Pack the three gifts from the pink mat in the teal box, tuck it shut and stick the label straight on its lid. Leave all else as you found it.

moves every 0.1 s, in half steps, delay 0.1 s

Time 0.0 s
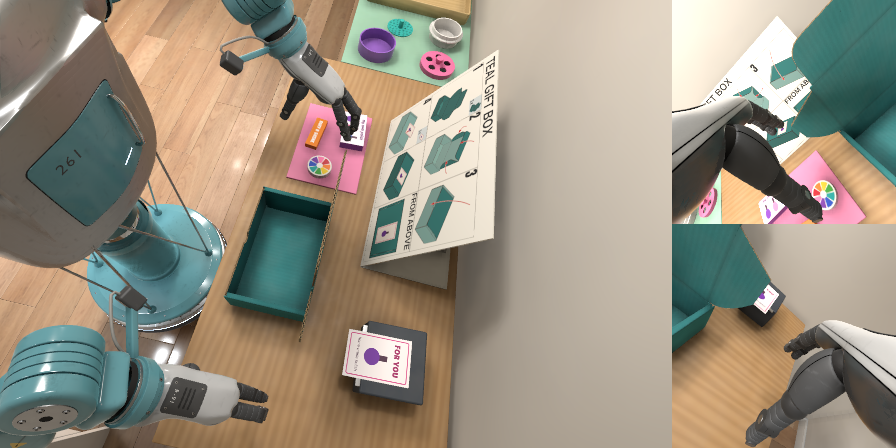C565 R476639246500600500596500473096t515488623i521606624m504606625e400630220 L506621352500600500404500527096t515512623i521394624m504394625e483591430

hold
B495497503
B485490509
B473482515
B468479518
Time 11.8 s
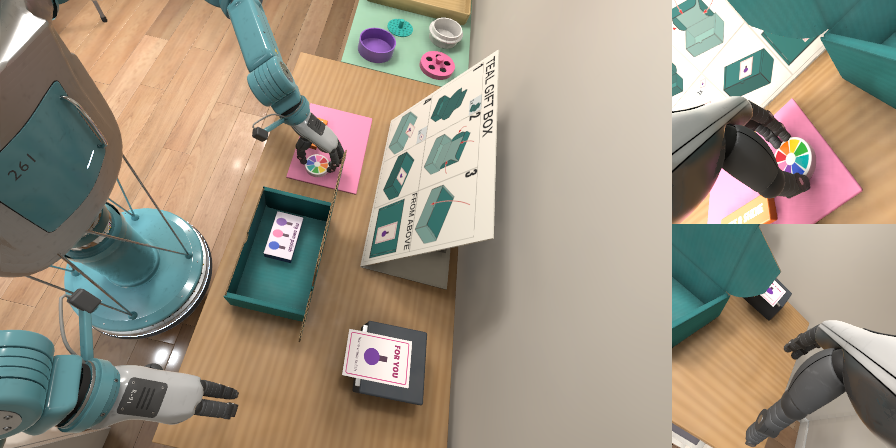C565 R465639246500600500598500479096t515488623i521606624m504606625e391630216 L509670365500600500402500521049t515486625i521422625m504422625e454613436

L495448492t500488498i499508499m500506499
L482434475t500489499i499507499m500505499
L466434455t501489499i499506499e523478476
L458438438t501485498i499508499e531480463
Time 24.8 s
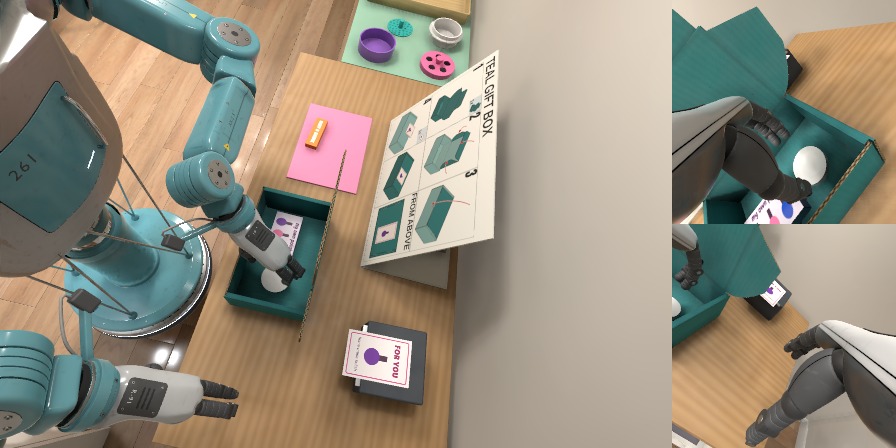C565 R465639246500600500598500479096t515488623i521606624m504606625e391630216 L487654296500600500411500545060t515491624i521416625m504416625e465614381

L510454585
L517482601
L520500607
L522504608
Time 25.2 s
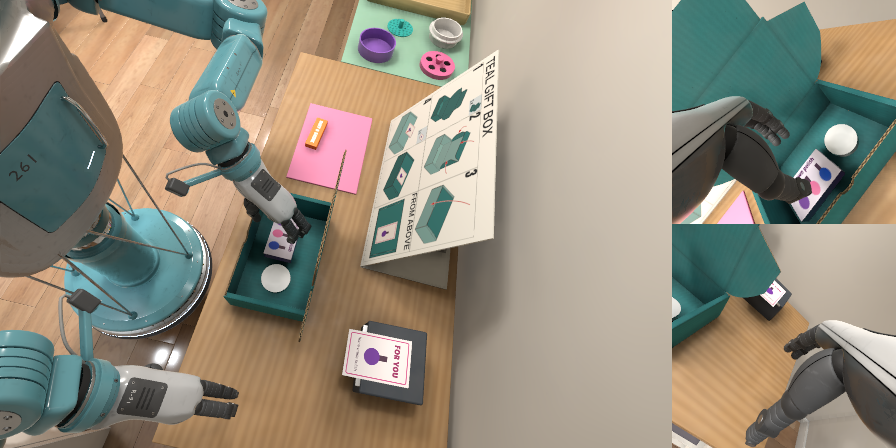C565 R466639246500600500598500479096t515488623i521606624m504606625e391630215 L490646315500600499411500545060t515491624i521416625m504416625e468610396

L523504606e480494604
L523504606e474488603
L523506606e465490598
L523508606500496500500e459492594
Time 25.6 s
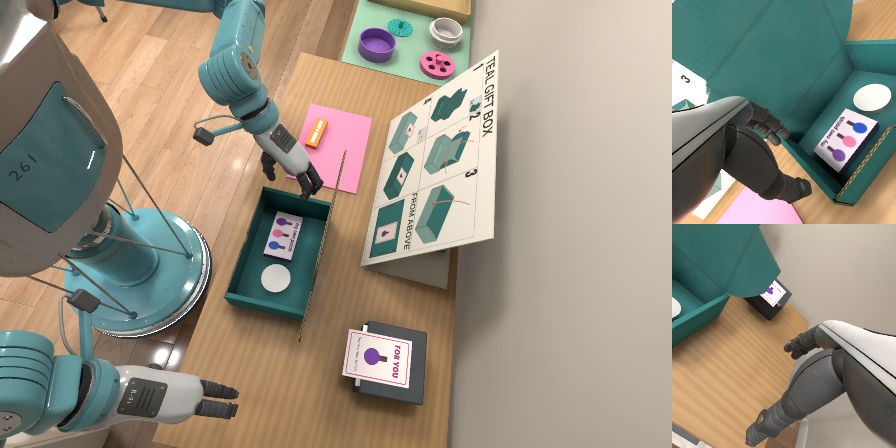C565 R466639246500600500598500479096t515488623i521606624m504606625e391630215 L495647338500600500411500545060t515491624i521416625m504416625e464610419

L524512605500494500500
L524520605502492501500
L525524603502490501500
L525526603500488500500
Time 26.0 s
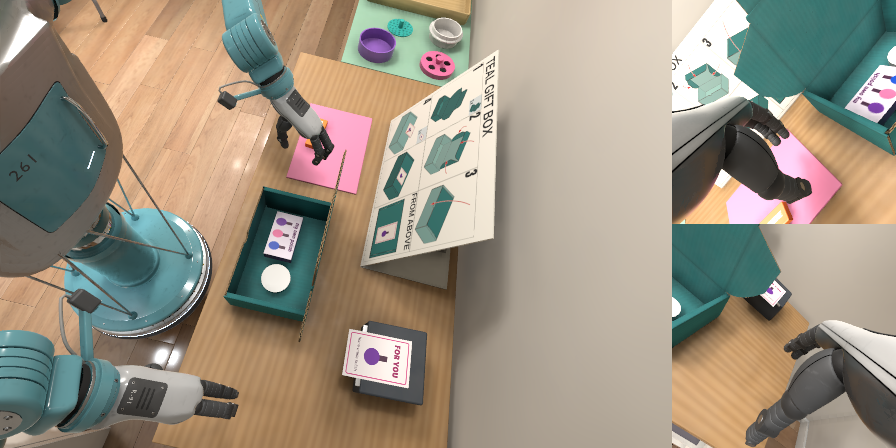C565 R466639246500600500598500479096t515488623i521606624m504606625e391630215 L500650360500600500409500541060t515491624i521416625m504416625e454608438

L524530600500486500500
L524532598500488500500
L522544585500490500500
L519558567
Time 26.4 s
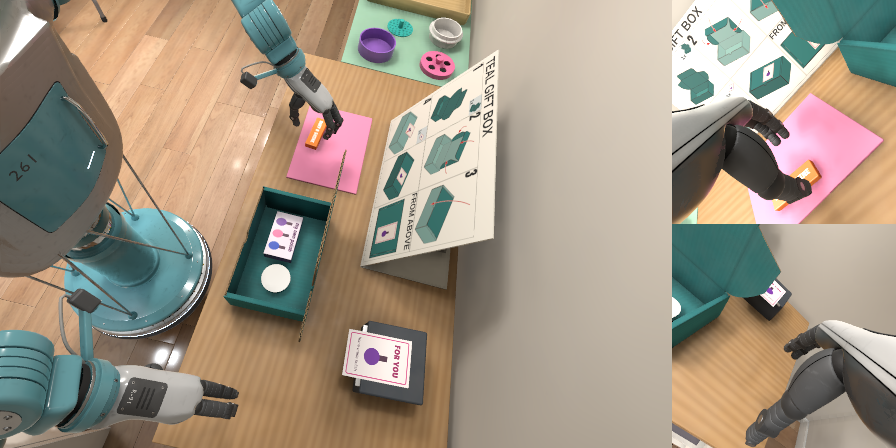C565 R466639246500600500598500479096t515488623i521606624m504606625e391630215 L505656381500600500406500533060t515491624i521416625m504416625e443607450

L512548542e484498511
L506522517501498498500
hold
hold
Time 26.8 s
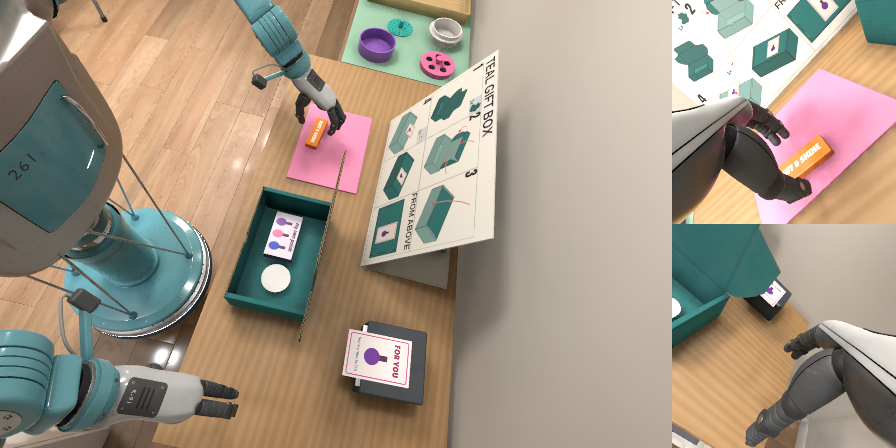C565 R465639246500600500598500479096t515488623i521606624m504606625e391629216 L507664389500600500405500531060t515491624i521416625m504416625e439606454

L498512499i500501500m500501500
L500526500t501494500i500507500m500507500
L500532500t501488500i500512500m500512500
L500528500i500512500m500512500
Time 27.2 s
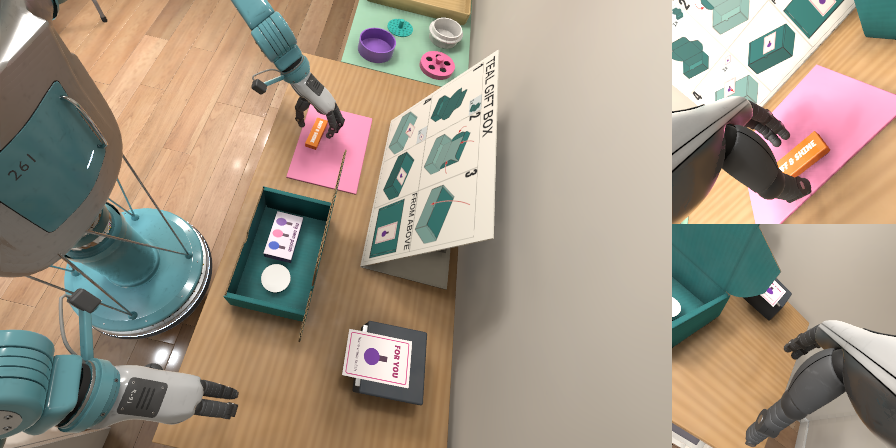C565 R465639246500600500598500479096t515488623i521606624m504606625e391630216 L507668389500600500405500531053t515488625i521420625m504420625e439608453

L500518500t500489500i500512500m500512500
Lt500490500i500512500m500512500
Lt500490500i500505500m500505500
Lt500500499i500502500m500505500
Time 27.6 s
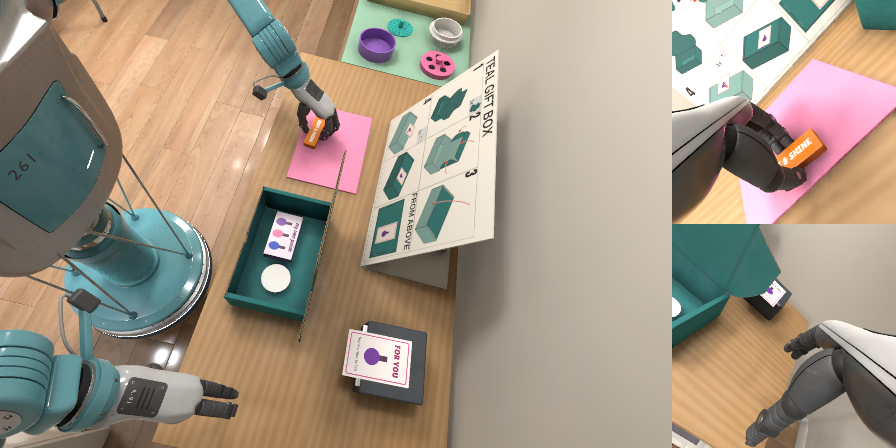C565 R465639246500600500598500479096t515488623i521606624m504606625e391630216 L507671389500600500405500531027t515477625i521435626m504434625e439609453

Lt501487496i499509497m500504498
Lt502473491i499518494m501509496
Lt504462485i499524491m501512495
Li499523490
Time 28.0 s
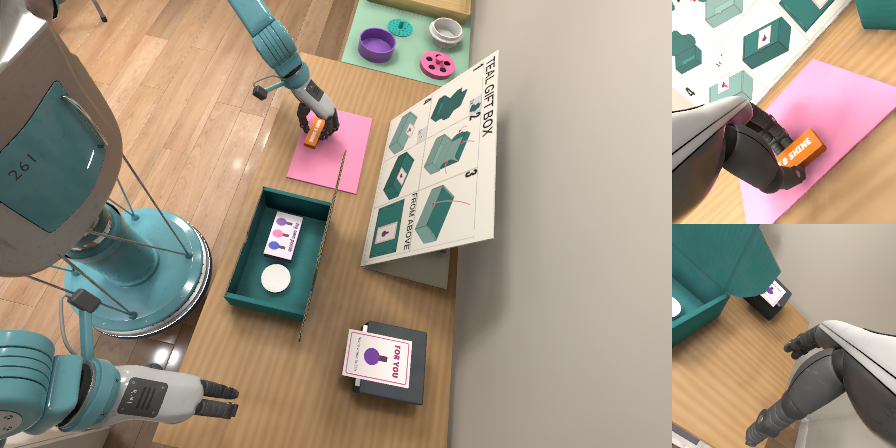C565 R466639246500600500598500479096t515488623i521606624m504606625e391630216 L507671389500600500405500531025t516475624i521436625m504436625e439609453

Li499524490m500513495
hold
hold
L500496500t503466487i498522491m500512495
